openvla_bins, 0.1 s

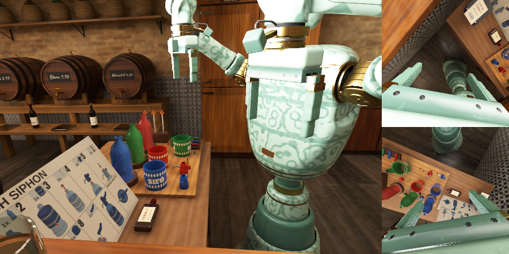R -21 -165 719, 4 94 33, 49 27 -83, 110. L 153 -12 394, 3 95 32, -49 -27 83, 110. Base. Camera 531, -4 -94 -33

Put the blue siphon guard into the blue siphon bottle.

128 128 128 128 128 128 255 128 128 128 128 128 128 255 134 139 131
